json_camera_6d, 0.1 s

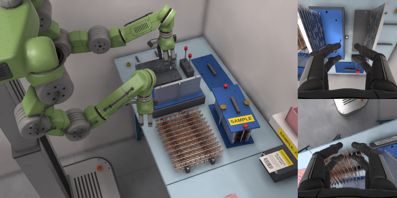R -13 93 1407, 3 66 75, -3 -75 66, 21, tips 18 -18 147, 18 18 146, -18 18 146, -18 -18 147. L 83 -192 1568, 4 66 75, -33 -70 63, 32, tips 18 24 146, 18 -24 146, -18 -24 147, -18 24 146. Base. Camera 1278, -3 -65 -76
{"right": {"position": [-0.013, 0.093, 1.407], "rotation": [-0.999, 0.039, 0.004, -0.026, -0.752, 0.659], "gripper": 0.021, "thumb": [0.018, -0.018, 0.147], "index": [0.018, 0.018, 0.146], "middle": [-0.018, 0.018, 0.146], "ring": [-0.018, -0.018, 0.147]}, "left": {"position": [0.083, -0.192, 1.568], "rotation": [-0.943, 0.274, -0.188, -0.330, -0.702, 0.632], "gripper": 0.032, "thumb": [0.018, 0.024, 0.146], "index": [0.018, -0.024, 0.146], "middle": [-0.018, -0.024, 0.147], "ring": [-0.018, 0.024, 0.146]}, "base": [0.000, 0.000, 0.000]}

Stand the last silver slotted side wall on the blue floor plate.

{"right": {"position": [-0.013, 0.093, 1.407], "rotation": [-0.999, 0.039, 0.004, -0.026, -0.751, 0.660], "gripper": 0.021, "thumb": [0.018, -0.019, 0.146], "index": [0.018, 0.019, 0.147], "middle": [-0.018, 0.019, 0.147], "ring": [-0.018, -0.019, 0.147]}, "left": {"position": [0.065, -0.211, 1.616], "rotation": [-0.943, 0.273, -0.191, -0.331, -0.705, 0.627], "gripper": 0.031, "thumb": [0.018, 0.024, 0.146], "index": [0.018, -0.025, 0.147], "middle": [-0.018, -0.024, 0.147], "ring": [-0.018, 0.024, 0.146]}, "base": [0.000, 0.000, 0.000]}
